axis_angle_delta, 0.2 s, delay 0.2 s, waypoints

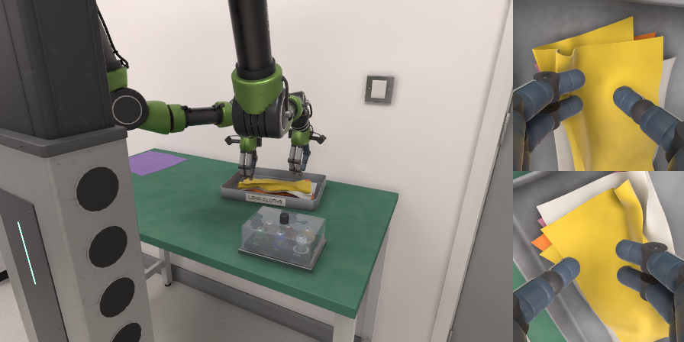R 615 -93 87, 1 0 -100, -100 0 -1, 28, tips 0 -23 146, 12 22 147, -12 22 147. L 541 63 61, 0 0 -100, 97 23 0, 22, tips 0 20 146, 12 -19 147, -12 -19 147. Base. Camera -356 -534 469, 79 50 -35, 54 -84 0

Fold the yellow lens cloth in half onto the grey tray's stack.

right position: -1.5 -0.3 2.1; rotation: -0.05 0.48 -0.88 0.4; gripper: 3.9; thumb: 0.0 -0.6 0.0; index: 0.0 0.6 0.0; middle: 0.0 0.6 0.0
left position: -1.7 -0.2 0.2; rotation: 0.45 0.89 0.03 0.1; gripper: 2.6; thumb: 0.0 0.2 0.0; index: 0.0 -0.2 0.0; middle: 0.0 0.0 0.0
base: 0.0 0.0 0.0
